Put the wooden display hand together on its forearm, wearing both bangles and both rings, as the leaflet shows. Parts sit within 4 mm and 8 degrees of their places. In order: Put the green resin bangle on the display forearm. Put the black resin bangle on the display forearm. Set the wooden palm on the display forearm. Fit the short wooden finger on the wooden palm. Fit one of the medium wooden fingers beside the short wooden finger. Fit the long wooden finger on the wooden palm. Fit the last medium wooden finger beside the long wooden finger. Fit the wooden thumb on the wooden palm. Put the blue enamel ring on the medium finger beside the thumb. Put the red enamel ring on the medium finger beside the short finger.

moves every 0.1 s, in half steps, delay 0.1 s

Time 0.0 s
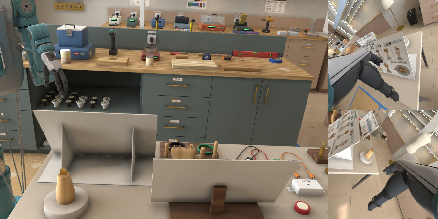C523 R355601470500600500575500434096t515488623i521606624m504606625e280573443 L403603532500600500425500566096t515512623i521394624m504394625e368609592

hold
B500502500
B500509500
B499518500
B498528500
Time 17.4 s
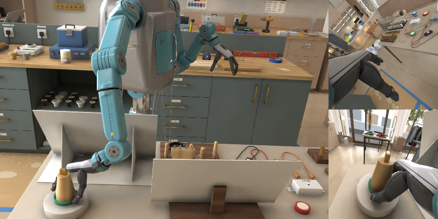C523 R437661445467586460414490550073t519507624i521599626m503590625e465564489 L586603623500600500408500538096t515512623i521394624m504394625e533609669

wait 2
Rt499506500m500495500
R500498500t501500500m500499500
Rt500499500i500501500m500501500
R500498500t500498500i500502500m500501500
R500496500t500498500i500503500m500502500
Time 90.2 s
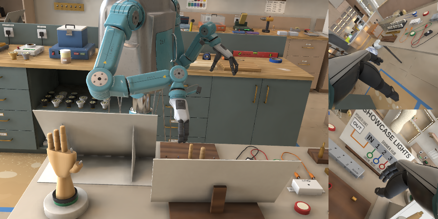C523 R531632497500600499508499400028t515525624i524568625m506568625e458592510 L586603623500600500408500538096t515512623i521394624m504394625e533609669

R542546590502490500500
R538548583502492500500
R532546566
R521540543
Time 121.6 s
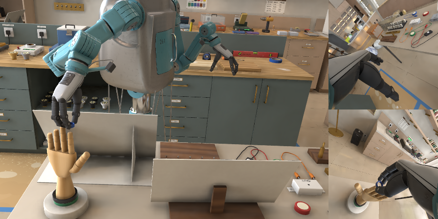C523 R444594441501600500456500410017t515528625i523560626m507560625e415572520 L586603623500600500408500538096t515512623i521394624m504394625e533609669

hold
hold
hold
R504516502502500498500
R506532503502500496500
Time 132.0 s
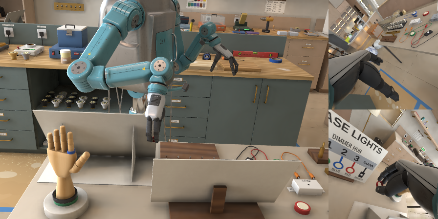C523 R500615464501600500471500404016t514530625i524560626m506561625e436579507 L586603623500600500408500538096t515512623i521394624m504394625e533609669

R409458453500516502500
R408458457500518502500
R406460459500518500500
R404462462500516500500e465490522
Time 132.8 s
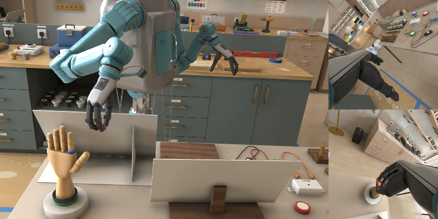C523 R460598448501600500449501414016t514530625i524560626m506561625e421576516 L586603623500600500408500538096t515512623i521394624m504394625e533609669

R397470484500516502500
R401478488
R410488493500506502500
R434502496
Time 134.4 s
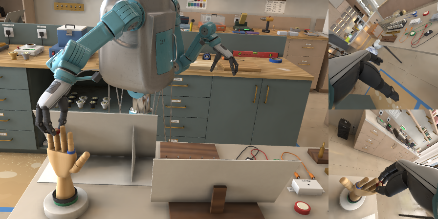C523 R433605445502600501441501419016t514530625i524560626m506561625e415579527 L586603623500600500408500538096t515512623i521394624m504394625e533609669

R500546500
R500542500
R500534500
R500528500
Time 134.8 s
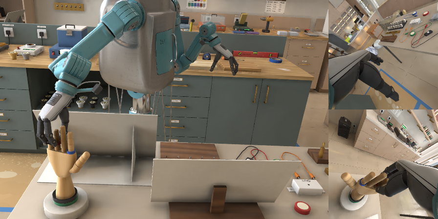C523 R433613445502600501441501419016t514530625i524560626m506561625e417582529 L586603623500600500408500538096t515512623i521394624m504394625e533609669

R500524500
R500514500
Rt502510498i498493498
hold
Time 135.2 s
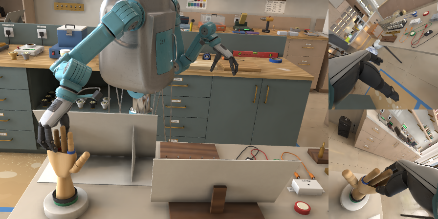C523 R433616445502600500441501419016t514530625i524560626m506561625e417583530 L586603623500600500408500538096t515512623i521394624m504394625e533609669

hold
Rt501505499i500497499m500498499
R500498500t500500499i501500500m500500501
Rt500499500i500501500m500501500
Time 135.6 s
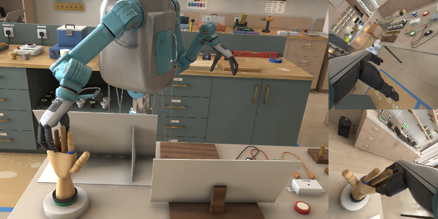C523 R433616445502600500441501419017t514529625i525560626m506562625e417583530 L586603623500600500408500538096t515512623i521394624m504394625e533609669

R500494500t500499500i500502500m500502500
R500480500t500498500i500502500m500503500
R500464500t500498500i500503500m500503500
R498446500t501493500i500510500m500508500e490478487
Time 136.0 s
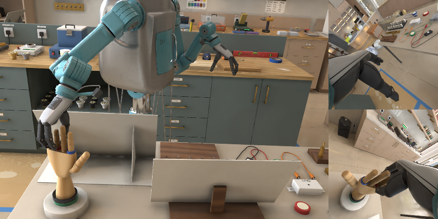C523 R433612445502600500441501419022t514527625i525563626m506565626e417582529 L586603623500600500408500538096t515512623i521394624m504394625e533609669

R496432498i499510500m500508500
R487418492
R478412485
R463422475
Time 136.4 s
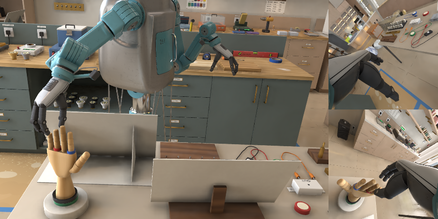C523 R431596443502600500441501419037t515521625i524573626m506573626e415576524 L586603623500600500408500538096t515512623i521394624m504394625e533609669

R447442468
R431466457
R421488452e492470483
R421510452
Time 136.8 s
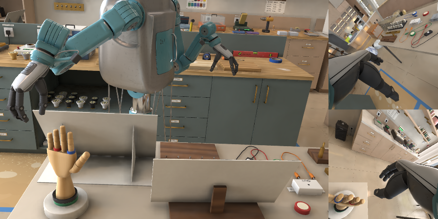C523 R417588435502600501441502419037t515521625i524573626m506573626e414569519 L586603623500600500408500538096t515512623i521394624m504394625e533609669

R427522455
R444524465
R462518477
R481512490
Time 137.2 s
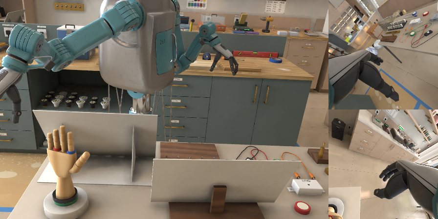C523 R405592427502600501441502419037t515521625i524573626m506573626e414567516 L586603623500600500408500538096t515512623i521394624m504394625e533609669

hold
hold
hold
hold
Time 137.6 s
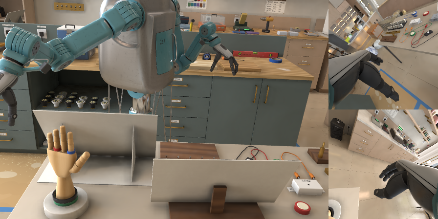C523 R405592427502600500441501419037t515521625i524573626m506573626e415567516 L586603623500600500408500538096t515512623i521394624m504394625e533609669

hold
hold
hold
hold
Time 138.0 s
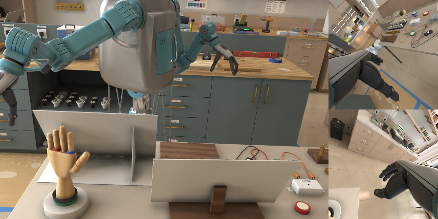C523 R405592427502600500441501419037t515521625i524573626m506573626e415567516 L586603623500600500408500538096t515512623i521394624m504394625e533609669

hold
hold
hold
hold
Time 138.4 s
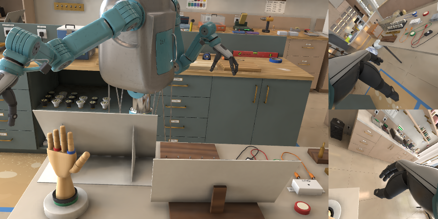C523 R405592427502600500441501419037t515521625i524573626m506573626e415567516 L586603623500600500408500538096t515512623i521394624m504394625e533609669

done
